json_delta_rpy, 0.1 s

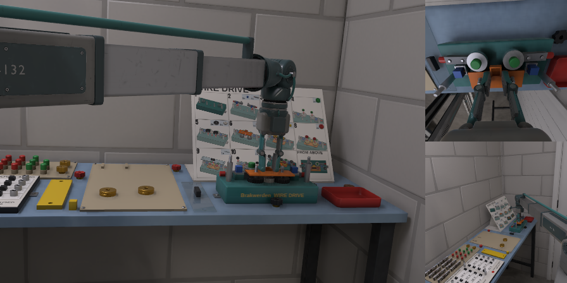R 594 -663 79, 0 0 -100, 0 -100 0, 22. Base. Camera -416 -306 331, 96 -20 -19, -19 -98 6

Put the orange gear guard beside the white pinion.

{"arm": {"position": {"x": 0.0, "y": 0.0, "z": -2.5}, "grip": 0.17}}
